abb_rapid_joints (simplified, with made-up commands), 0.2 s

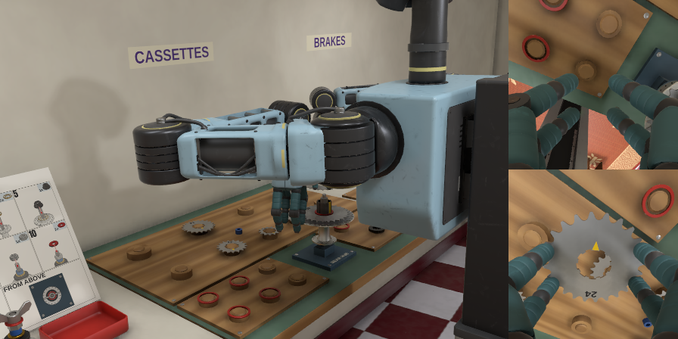R joints 90 63 -92 105 88 -87 -82, 484 -286 113, 1 0 -100, -57 82 -1, 70, tips 19 -42 131, 19 44 131, -19 43 132, -19 -43 131. L joints 88 34 -88 130 -92 91 32, 325 57 131, 1 -1 -100, 43 -90 1, 26, tips 18 21 131, 19 -21 131, -19 -21 131, -19 22 131. Torso joints 722. Base. Camera -318 859 530, 65 -71 -27, -74 -67 -4
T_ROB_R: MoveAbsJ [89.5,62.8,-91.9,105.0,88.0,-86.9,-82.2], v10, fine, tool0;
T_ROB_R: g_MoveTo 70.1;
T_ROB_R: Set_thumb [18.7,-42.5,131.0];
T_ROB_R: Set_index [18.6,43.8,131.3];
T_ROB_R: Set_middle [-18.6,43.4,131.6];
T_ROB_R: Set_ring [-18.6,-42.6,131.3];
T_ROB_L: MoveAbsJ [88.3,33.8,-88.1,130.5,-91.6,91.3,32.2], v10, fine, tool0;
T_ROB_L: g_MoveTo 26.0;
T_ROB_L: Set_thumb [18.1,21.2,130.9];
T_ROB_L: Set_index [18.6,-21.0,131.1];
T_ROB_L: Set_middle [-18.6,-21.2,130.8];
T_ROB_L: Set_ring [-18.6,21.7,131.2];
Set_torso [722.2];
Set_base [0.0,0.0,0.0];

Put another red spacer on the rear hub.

T_ROB_R: MoveAbsJ [92.5,61.1,-90.0,115.5,91.4,-91.0,-60.7], v300, fine, tool0;
T_ROB_R: g_MoveTo 55.3;
T_ROB_R: Set_thumb [18.6,-34.2,131.0];
T_ROB_R: Set_index [18.6,30.3,131.0];
T_ROB_R: Set_middle [-18.6,30.5,131.4];
T_ROB_R: Set_ring [-18.6,-30.3,131.0];
T_ROB_L: MoveAbsJ [84.3,48.1,-94.1,138.5,-99.6,87.4,26.4], v300, fine, tool0;
T_ROB_L: g_MoveTo 26.1;
T_ROB_L: Set_thumb [18.1,21.1,130.9];
T_ROB_L: Set_middle [-18.6,-21.1,130.9];
T_ROB_L: Set_ring [-18.6,21.8,131.2];
